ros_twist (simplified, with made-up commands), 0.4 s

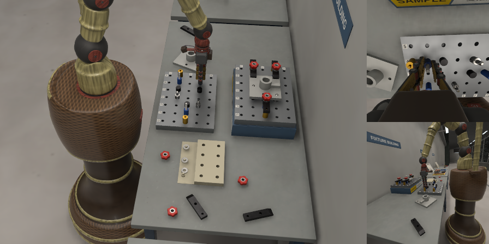R 455 220 69, -1 0 -100, 0 -100 0, 20. Base. Camera 494 -1280 1427, -5 67 -74, 100 8 0

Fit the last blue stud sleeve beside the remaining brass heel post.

twist: {linear: {x: -0.001, y: -0.001, z: -0.016}, angular: {x: 0.00, y: 0.00, z: 0.00}}
gripper: {position: 0.032}
cmd_vel: {linear: {x: 0.000, y: 0.000}, angular: {z: 0.000}}
